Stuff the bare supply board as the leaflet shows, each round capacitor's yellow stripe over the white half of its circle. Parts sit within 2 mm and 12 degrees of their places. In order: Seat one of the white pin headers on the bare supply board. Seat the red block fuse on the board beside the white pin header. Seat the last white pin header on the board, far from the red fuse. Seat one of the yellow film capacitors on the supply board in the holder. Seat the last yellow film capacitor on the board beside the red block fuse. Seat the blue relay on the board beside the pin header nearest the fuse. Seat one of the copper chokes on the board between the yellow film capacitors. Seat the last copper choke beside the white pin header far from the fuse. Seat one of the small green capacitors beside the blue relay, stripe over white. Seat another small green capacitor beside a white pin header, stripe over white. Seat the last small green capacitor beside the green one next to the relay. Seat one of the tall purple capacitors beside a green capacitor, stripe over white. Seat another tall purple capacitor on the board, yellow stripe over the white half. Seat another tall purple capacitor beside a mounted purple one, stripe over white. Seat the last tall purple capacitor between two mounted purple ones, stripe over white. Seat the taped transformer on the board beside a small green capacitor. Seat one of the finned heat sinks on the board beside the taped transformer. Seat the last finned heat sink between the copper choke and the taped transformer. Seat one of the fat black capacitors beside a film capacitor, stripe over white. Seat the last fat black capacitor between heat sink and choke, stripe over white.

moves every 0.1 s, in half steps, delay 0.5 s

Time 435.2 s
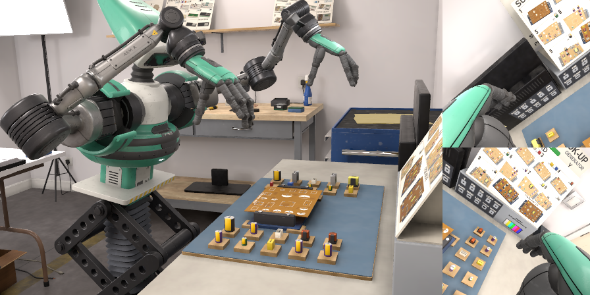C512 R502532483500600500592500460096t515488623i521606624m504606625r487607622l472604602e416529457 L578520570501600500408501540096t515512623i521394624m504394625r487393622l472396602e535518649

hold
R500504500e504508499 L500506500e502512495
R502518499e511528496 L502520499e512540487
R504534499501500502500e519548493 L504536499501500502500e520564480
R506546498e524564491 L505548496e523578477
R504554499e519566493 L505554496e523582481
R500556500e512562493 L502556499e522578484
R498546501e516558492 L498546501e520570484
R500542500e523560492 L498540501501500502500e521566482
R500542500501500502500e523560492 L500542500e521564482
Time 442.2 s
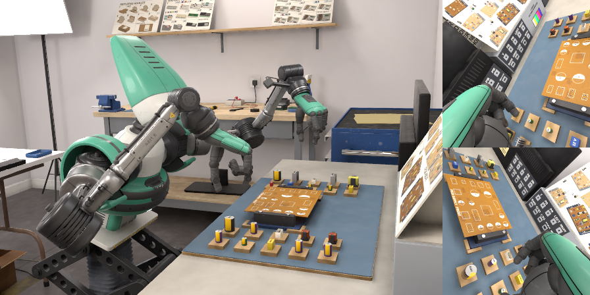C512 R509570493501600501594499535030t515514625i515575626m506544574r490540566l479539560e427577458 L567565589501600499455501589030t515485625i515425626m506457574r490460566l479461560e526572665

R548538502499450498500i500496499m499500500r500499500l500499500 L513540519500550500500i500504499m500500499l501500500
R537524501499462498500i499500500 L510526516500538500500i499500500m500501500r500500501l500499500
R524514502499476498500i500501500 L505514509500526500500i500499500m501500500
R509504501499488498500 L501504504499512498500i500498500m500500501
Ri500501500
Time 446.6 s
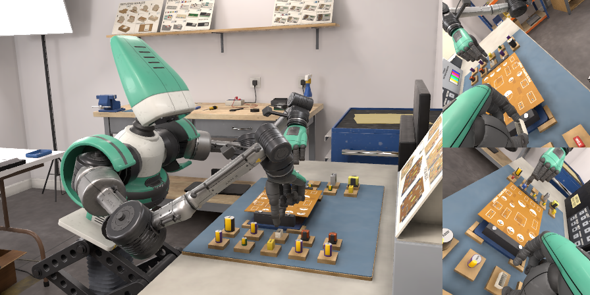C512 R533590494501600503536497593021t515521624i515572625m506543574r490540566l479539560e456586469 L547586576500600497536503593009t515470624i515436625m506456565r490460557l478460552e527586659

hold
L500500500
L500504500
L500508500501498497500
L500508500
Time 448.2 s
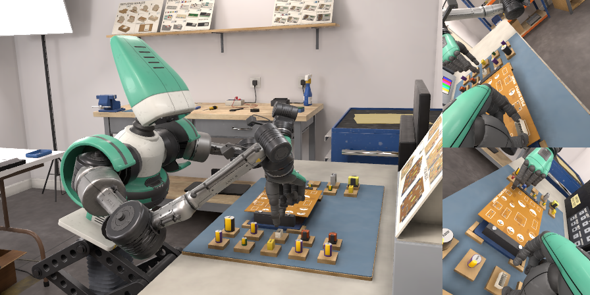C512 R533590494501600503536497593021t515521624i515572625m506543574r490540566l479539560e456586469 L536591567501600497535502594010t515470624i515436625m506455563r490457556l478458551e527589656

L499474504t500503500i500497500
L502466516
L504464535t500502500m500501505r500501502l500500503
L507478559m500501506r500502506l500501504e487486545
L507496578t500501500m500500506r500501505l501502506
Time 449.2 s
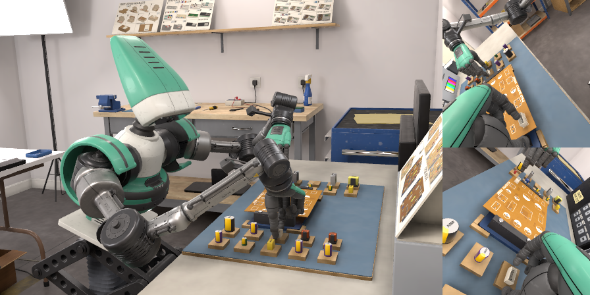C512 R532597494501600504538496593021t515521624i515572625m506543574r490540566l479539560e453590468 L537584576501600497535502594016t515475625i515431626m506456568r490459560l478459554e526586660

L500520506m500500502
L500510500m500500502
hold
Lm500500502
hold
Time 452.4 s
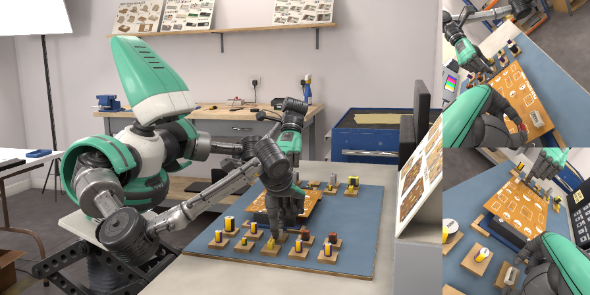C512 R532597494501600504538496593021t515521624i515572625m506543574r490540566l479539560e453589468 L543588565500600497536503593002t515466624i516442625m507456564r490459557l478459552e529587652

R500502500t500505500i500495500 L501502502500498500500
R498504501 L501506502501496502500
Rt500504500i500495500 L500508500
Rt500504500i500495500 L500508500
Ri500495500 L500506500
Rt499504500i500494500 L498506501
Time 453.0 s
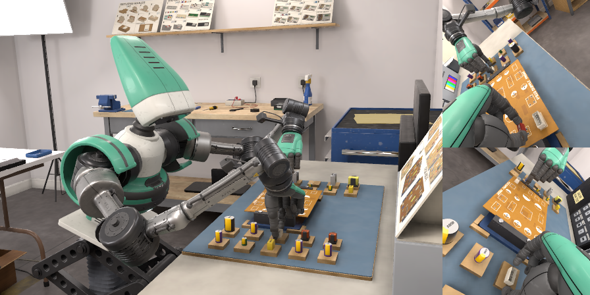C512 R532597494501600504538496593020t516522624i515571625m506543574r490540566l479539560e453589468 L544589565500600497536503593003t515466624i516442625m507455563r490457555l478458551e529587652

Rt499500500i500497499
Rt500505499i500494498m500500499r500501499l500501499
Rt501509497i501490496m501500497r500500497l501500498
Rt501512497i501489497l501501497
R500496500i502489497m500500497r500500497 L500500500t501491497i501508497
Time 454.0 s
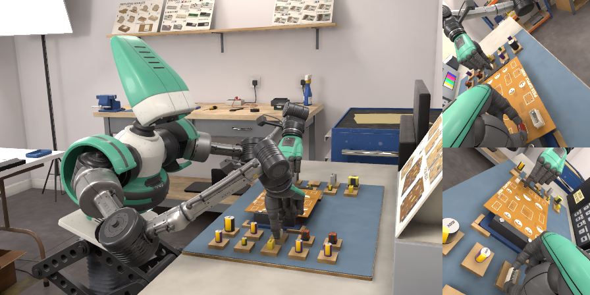C512 R532597494501600504538496593009t515529624i515563625m507544572r490540564l479539558e453589468 L544591565499600497534503594003t515466624i516442625m507455563r490457555l478458551e528588652

R469488595m500500497r500501498l500501498 L501482502500498500500t500506500i499494500m500500502r500501501l500501501
R465502602 L513486502500488500500t500504500r500501502
R466506600 L527494503500476500500m500501507r500502506l501502505
R472510581m500501498r499501499l500501499 L543498508500462500500i500499500m499501508r500501504l501501503
R482512556 L555498510500450500500r500501507l501501506
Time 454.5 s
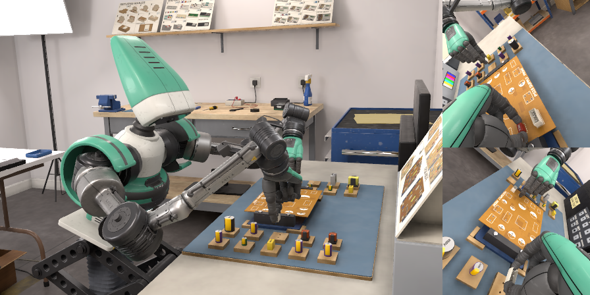C512 R531588498501600503538497593009t515529624i516563625m507544567r490540559l479540554e455586468 L544592565499600497534503594006t515468624i516440626m507455563r490457555l478458551e528589652

R491510527 L563498509499444498500m499499503r500501505
R496504508r500502499l500501499 L567500508499440498500m500500502l501501504
L569500509500438500500m500500502r500500502
L570500511500438500500r500500501
L570500511499438498500m500500502e501482504
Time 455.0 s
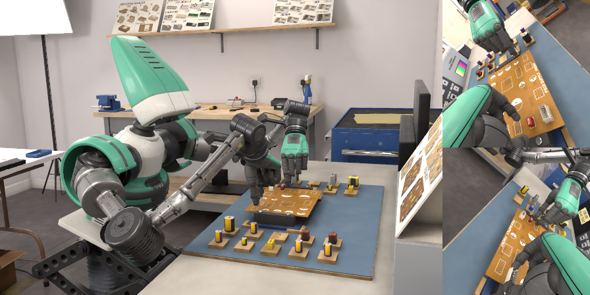C512 R522587523501600502538497593009t515529624i516563625m507544564r490541557l478541552e455590470 L549589566499600497517503598013t515472624i515433626m507456569r490459560l478460555e528587654

L570498511501438497500
L570498511502438499500
L569502509500438500500
L565504508499440498500
L558508508501446497500
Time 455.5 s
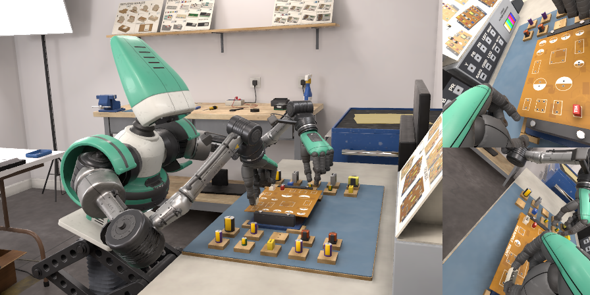C512 R521589527501600503538497593010t515529624i516563625m507545563r490543556l478542551e455591470 L570589569501600497457503590013t515472624i515433626m506456573r490460566l479461560e528584657

L547520506501458497500
L534530505502470499500
L518530502502482499500
L504520501
hold
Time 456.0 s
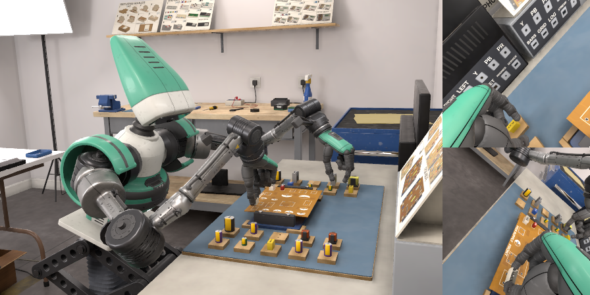C512 R521589527501600503538497593010t515529624i516563625m507545563r490543556l478542551e455591470 L587590571502600497418503557013t515472624i515434626m506456574r490460566l479461560e529581653

L498502501
hold
hold
R498502501498502501500 L500500500t500497500i500504500
R497504503496502499500 L500502500500502500500t500495500i500506500
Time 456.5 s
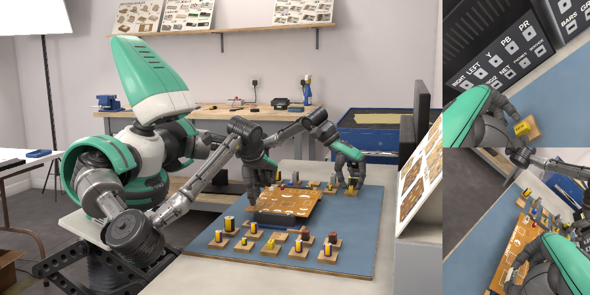C512 R521589527501600503538497593010t515529624i516563625m507545563r490543556l478542551e455591470 L595596572503600499406504535013t515472624i515434626m506456574r490460566l479461560e530582649

R499506503 Li500506500
R500508500 Lt500496500i501507500
R499508498t502512497 Lt500496500i501506500
R498506501 Lt500496500i501507500
R498504501 Lt500499500i500503499
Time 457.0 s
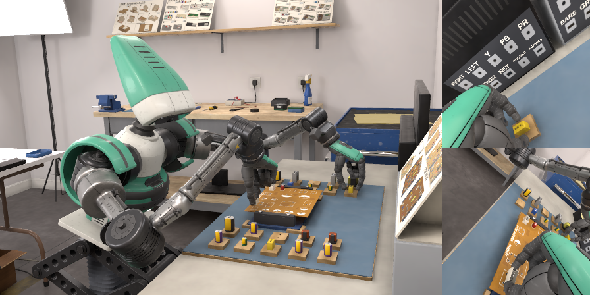C512 R521589527501600502538497592010t515529624i516563625m507545563r490543556l478542551e455591470 L595596573504600499406504535012t515472624i515434626m506456574r490460566l479461560e530582649

Lt500495498i501507497m500500499r500500499l500499499
Lt501491496i502511495m500500497r500500497l500500498
Lt501488496i502512495l501500497
Li502511496m500500497r500500497l501500497
Lm500500497r500500497
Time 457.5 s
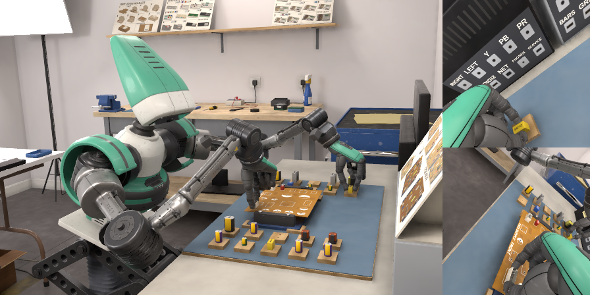C512 R521591527501600501538499592010t516529624i516563625m507545563r490543556l478542551e455591470 L595597572504600499407504536002t515466625i516442627m506456574r490460566l479461560e530583649

Lm500500497l501500498
R498498501 L497496499m500500497r500500497l500500498
hold
Lm500500497r500499497l500499498
L498498501
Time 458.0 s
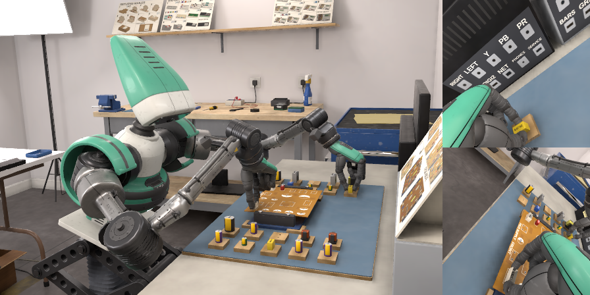C512 R521591527501600501538499592010t516529624i516563625m507545563r490543556l478542551e454592470 L595597572504600499407504536001t515466624i516444625m506456572r490460563l479461557e530583649

hold
Rt500506499i500494499 L498490501m500500497r500499498l500499498
R498502501t499500500i500499500 L498472501
Rt500499500i500501500 L490460495
Rt500498500i500501500 L472458487m500499498r499499499l500499499
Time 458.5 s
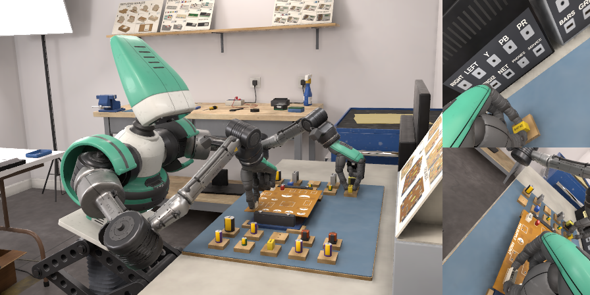C512 R521591527501600501538499592010t516529624i516563625m507545563r490543556l478542551e454591470 L595597572504600499407504536001t515466624i516444625m506456567r490460559l479461554e530583649

R500494500t500498500i500502500 L447470472
R500482500t500497500i500503500 L424484460e503492490
R500470489t500496500i500505500m500500503r500499504l500498503 L408496453e503496486
R503462467m500498507l500499503e500476494 L403498450e503500478
R507470438m500498508r500498507l500499503e489476487 L415500454
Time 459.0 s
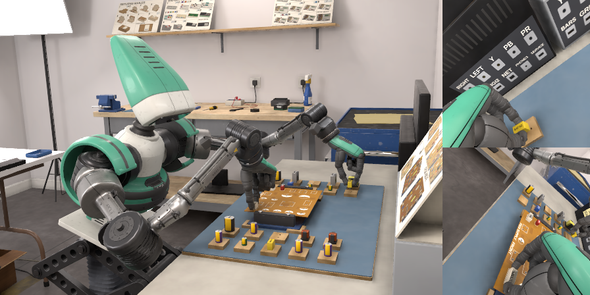C512 R520591527501600501538499592012t516528625i515565626m507545563r490543556l478542551e454592470 L594592572504600499407504536001t515466624i516444625m506456564r490458556l478459551e531581648

R509484407m500499507l501498504 L436500466
R511498390503500501500r500501503 L461500480
R511500385r500500502l501499503 L485498493
R511512385500498500500m499501502r500500502
R509532386500498500500r500499502l500500502
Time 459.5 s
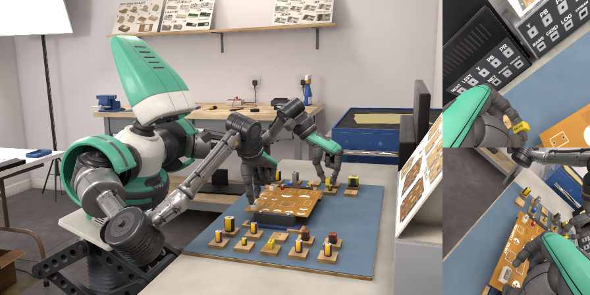C512 R521586524501600501538499592018t515524625i515570626m507544566r490542559l478541553e455589469 L573588561504600499407504536002t515466624i516444625m506455562r489458556l478458551e531579645

R508546399
R506544423500500500500l500500502
R505534456
R503524484
R499514498
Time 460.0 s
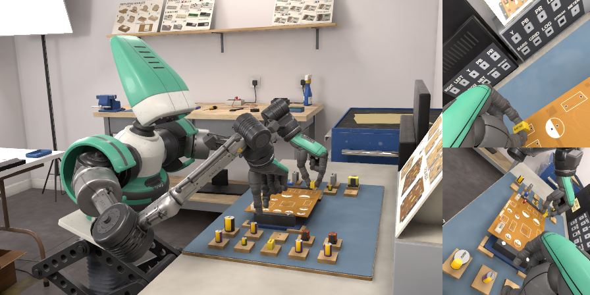C512 R524585495501600503538497592019t515523625i515571626m506543573r490541564l479539557e450586466 L564588556504600499407504536002t515466624i516444625m506455562r489458556l478458551e532580641

hold
hold
hold
R501502502t500506500i500493500 L502504499501496502500
R500504500 L502508499501492504500t502489497r500499500
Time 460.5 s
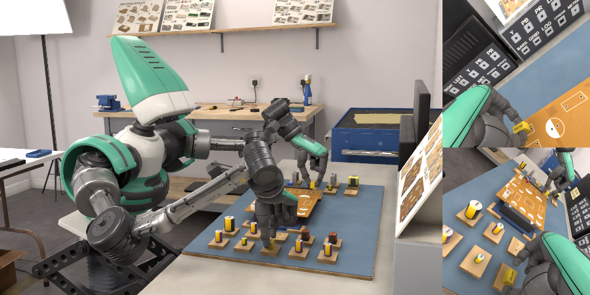C512 R526595478501600504538496593019t515523625i515571626m506544574r490541566l478539560e448587465 L564588556503600499407504536002t515466624i516444625m506455562r489458556l478458551e532580641

R500504500i500493500 L502508499501494504500
Rt499505500i500493500 L500506500
Rt499504500 L498506501
Rt499500500i500496499 L498508501
Rt501505498i501492497m500500499l501500499
Rt501509497i502489496m500500497r500500497l501500497
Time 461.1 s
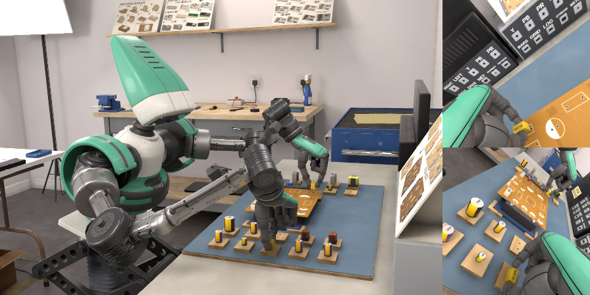C512 R526597478501600503538496593012t516528625i515565626m506544574r490541566l478539560e447588465 L565589556502600499405502533002t515466624i516444625m506455562r490457556l478458551e532580640

Rt501513496i502487496
Rm500500497r500500497l501500497
R499496498m500500497r500500497l501500497 Lt501492497i501508497
R500480500m500500497 L500500500t500497499i500503499
R499462504t501511497m500500497r500500497l500500498 L500502500t500501500i500499500
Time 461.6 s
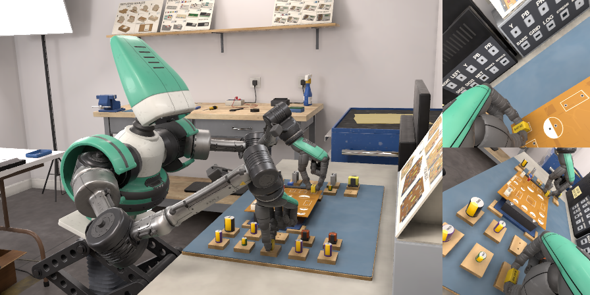C512 R526597478501600503538496593009t515529625i515562626m506544574r490541566l479539560e447588465 L564591556501600500405501532002t515466624i516444625m506455562r490457556l478458551e532581640

R504448522m500500497r500500497l500500498 Lt500501500i500499500
R512446545e520468503 Lt500502500i500498500
R522464571m500500497r500501498l500501498e518472504 L500488500t500502500i500498500
R527486590e523490511 L499474503t500506500i499493500m500500502r500501501l500501501
R530500606m500500497r499501498e535506519 L492464520t500507500i499491500m500503504r500500503l501503503
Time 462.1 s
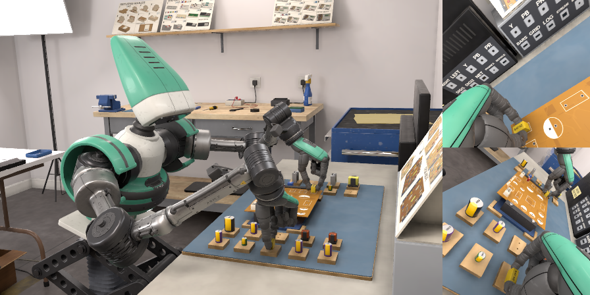C512 R526595478501600504538496593008t515530624i515562626m506544570r490540561l480539555e448587465 L565591556501600500405501532002t515466624i516443625m506455562r490457556l478458551e532581640

R532500612e541506525 L485464542t500505500m500502507r500501504l500501504
R534500615m500501498r499501499l500501499e545504530 L475478571499502498500m500501504r501503505l501501503
R534498615e548500533 L466494593499504498500m500500503r500502506l501500505
R534500615e552498538 L464524605499504498500m500500502
R534498615r500502499l500501500e553496545 L464546600m500500502r500499503l500500504
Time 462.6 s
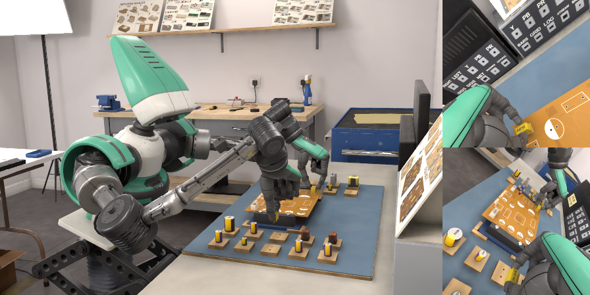C512 R530585492501600503538497593008t515530624i515562626m506544565r491541558l479540552e453582467 L564589556501600500405501532008t515470624i516439626m506455563r490457556l478458551e532580640

R534498615e552492549 L470548581500502500500m500500502r500500502
R532498612 L478538555m500500502
R530502606 L489530528m500500502
R529506596 L496520508m500500502
R524512577500500500500 L500510500m500500502
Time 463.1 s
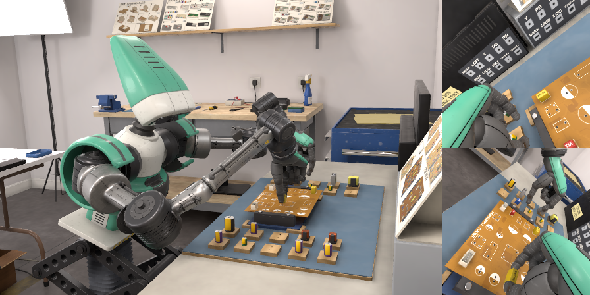C512 R539586523501600503538497593009t515530624i515562626m506545563r490542556l478541551e466582476 L557586576504600499406504534015t515475624i515432626m507457569r490460564l479461557e527581659

R518512555 Lm500500502
R508508529 L500500500m500499502
R501502508
hold
hold
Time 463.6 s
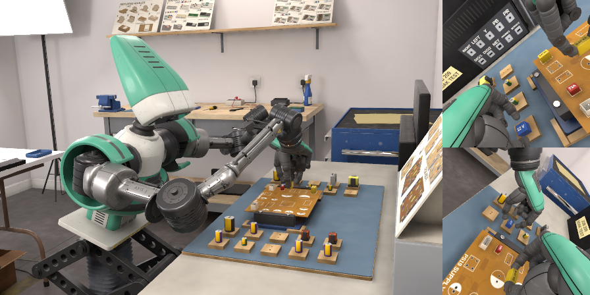C512 R548586553500600503538497593009t515530624i515562626m506545563r490543556l478542551e479580491 L552596589504600499406504535015t515475624i515432626m507457572r490460566l478461559e518584675

hold
hold
R499500503499500498500 L498502501t500496500i500506500
R499502503499502498500 L497504499
R499504503 Lt500496500i500506500
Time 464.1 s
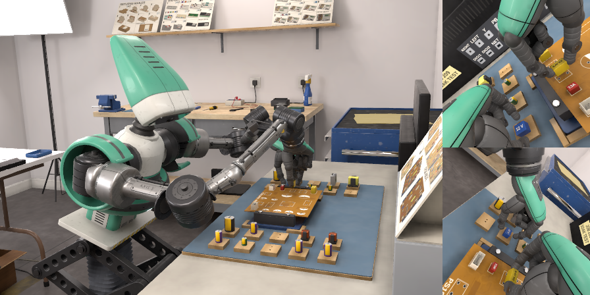C512 R550588561500600503538497593009t515530624i515562626m506545563r490543556l478542551e482580495 L553596589504600499406504535016t515475624i515432626m507456574r490460566l478461559e518584675

R500504500 Lt500496500i501506500
R500504500 L500500500i501506500
R498506501 Lt500497500i501506500
R498508501 Lt500496500i500501499
R500508500 Lt500497499i501506498m500500499
Lt500493498i501510497m500500497r500500498l501500498
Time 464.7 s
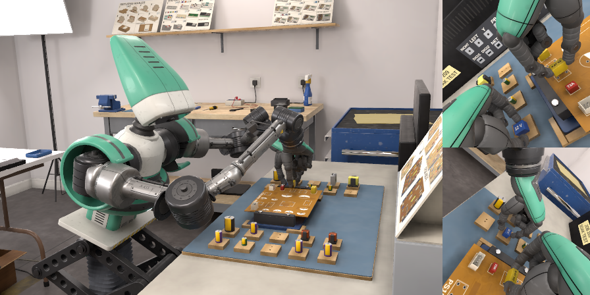C512 R550588561501600503538497592009t515530624i515562626m506545563r490543556l478542551e482581495 L552597588503600499406504535009t515471624i515437626m507456574r490460566l478461559e518584675

Lt501490497i502514496r500500497
Lm500500497l501500497
Lt501490497m500500497r500500497
Rt501508498i501491497 Lm500500497r500500497l500500498
R498502501t500503499i500497499 Lm500500497l500500498
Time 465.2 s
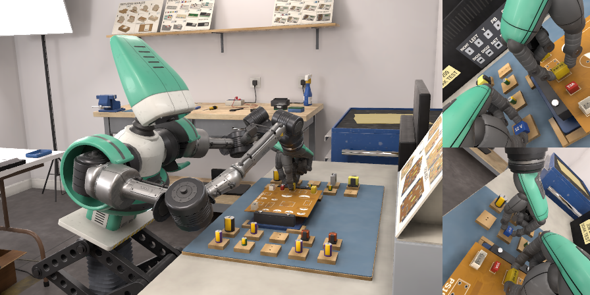C512 R550590561501600503538497592009t515530624i515562626m506545563r490543556l478542551e482582495 L553597588503600499406504535005t515468624i516440626m507456574r490460566l478461559e518584675

Rt500499500i500501500 Lm500500497r500500497l500499498
R500502500t500499500i500501500
R500498500t500498500i500502500 L498496501m500500497r500499497l500499498
R498488501t500498500i500502500 L498482501
R499474496t500495500i499507500m500500502r500499501l500499501 L497464497m500500497r500499498l500499498
